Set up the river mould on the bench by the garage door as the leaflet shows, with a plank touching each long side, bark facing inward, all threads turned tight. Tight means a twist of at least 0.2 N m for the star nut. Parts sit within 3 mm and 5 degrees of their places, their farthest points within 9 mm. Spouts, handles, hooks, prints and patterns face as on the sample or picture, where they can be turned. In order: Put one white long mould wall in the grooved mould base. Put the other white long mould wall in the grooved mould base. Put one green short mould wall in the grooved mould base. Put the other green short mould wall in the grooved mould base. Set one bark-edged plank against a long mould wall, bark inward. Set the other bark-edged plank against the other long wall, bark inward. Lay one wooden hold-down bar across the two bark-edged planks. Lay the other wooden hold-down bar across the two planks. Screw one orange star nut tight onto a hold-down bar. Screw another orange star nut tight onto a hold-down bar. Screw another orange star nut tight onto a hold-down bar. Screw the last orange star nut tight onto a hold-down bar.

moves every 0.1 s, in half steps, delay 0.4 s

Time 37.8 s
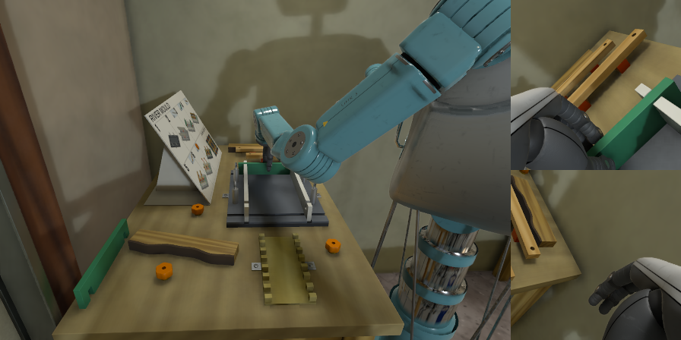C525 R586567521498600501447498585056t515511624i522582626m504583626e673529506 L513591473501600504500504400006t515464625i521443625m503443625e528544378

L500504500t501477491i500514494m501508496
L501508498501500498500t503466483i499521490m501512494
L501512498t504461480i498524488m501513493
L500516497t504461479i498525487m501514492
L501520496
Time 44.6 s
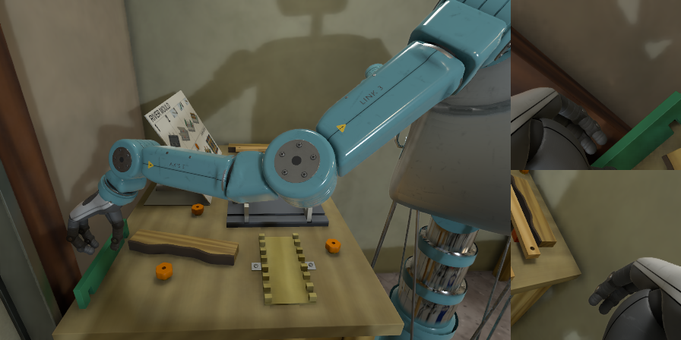C525 R586567521498600501447498585056t515511624i522582626m504583626e673529506 L424591365500600501600500506025t515473624i521433625m504433625e517535341

Lt500496500i500505500m500505500
Lt500496500i500505500m500505500
Lt500501500i500505500m500502500
Lt500497499i500502499
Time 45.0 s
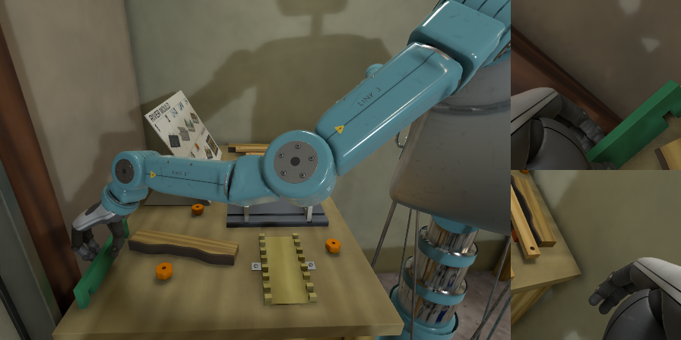C525 R586567521498600501447498585056t515511624i522582626m504583626e673529506 L424594365500600501600500506015t515469624i521439625m504439625e517535341

Lt501489496i499505497m501502498
Lt502482494i499508496m501504498
L500498500t502481493i499510496m500505497
L500492500t502483494m500506497
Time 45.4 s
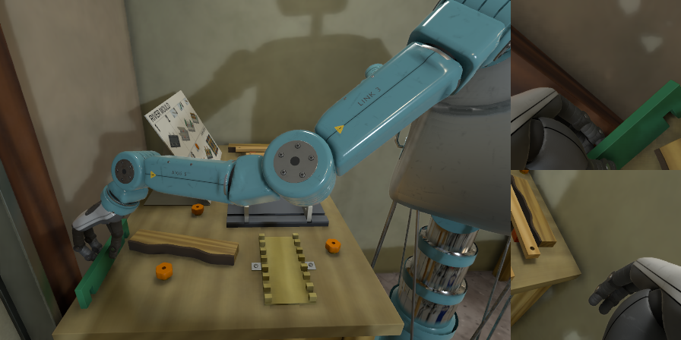C525 R586567521498600501447498585056t515511624i522582626m504583626e673529506 L424594365500600501600500506009t515468625i521444626m504443626e517535341

L500482500i499511496
L500470500
L500460500
L500464500
